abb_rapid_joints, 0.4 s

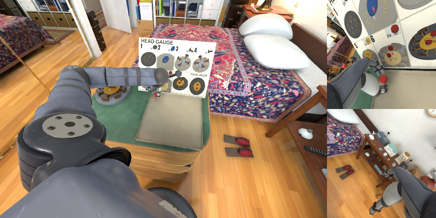R joints 113 43 -93 108 -107 103 -83, 539 -211 294, -1 0 -100, 80 -60 0, 96, tips 15 -12 123, 21 106 124, 4 106 125, -13 107 122, -28 104 102. L joints 57 68 -71 107 39 -92 105, 502 434 34, 0 0 -100, -42 -91 0, 34, tips 15 -22 124, 24 -71 125, 6 -71 125, -10 -40 66, -21 -39 59. Torso joints 598. Base. Camera 109 49 554, 49 41 -77, 64 -77 0
T_ROB_R: MoveAbsJ [113.2,42.6,-93.4,108.1,-106.6,103.2,-83.4], vmax, fine, tool0;
T_ROB_R: g_MoveTo 96.0;
T_ROB_R: Set_thumb [14.9,-12.0,123.1];
T_ROB_R: Set_index [21.1,105.7,124.2];
T_ROB_R: Set_middle [3.9,106.3,125.3];
T_ROB_R: Set_ring [-12.5,106.7,121.6];
T_ROB_R: Set_little [-28.2,104.4,102.2];
T_ROB_L: MoveAbsJ [57.0,67.7,-71.0,107.4,39.2,-91.9,105.4], vmax, fine, tool0;
T_ROB_L: g_MoveTo 33.5;
T_ROB_L: Set_thumb [15.3,-22.3,124.4];
T_ROB_L: Set_index [23.8,-70.6,125.1];
T_ROB_L: Set_middle [6.0,-71.0,125.3];
T_ROB_L: Set_ring [-9.7,-40.4,66.2];
T_ROB_L: Set_little [-21.1,-39.0,59.2];
Set_torso [597.6];
Set_base [0.0,0.0,0.0];

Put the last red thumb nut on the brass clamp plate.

T_ROB_L: MoveAbsJ [56.9,67.5,-71.0,107.2,39.2,-92.2,105.8], vmax, fine, tool0;
T_ROB_L: g_MoveTo 24.2;
T_ROB_L: Set_thumb [15.3,-27.2,124.4];
T_ROB_L: Set_index [23.8,-66.6,125.1];
T_ROB_L: Set_middle [6.0,-66.0,125.3];
T_ROB_L: Set_ring [-9.8,-40.3,66.0];
T_ROB_L: Set_little [-21.0,-39.7,58.5];
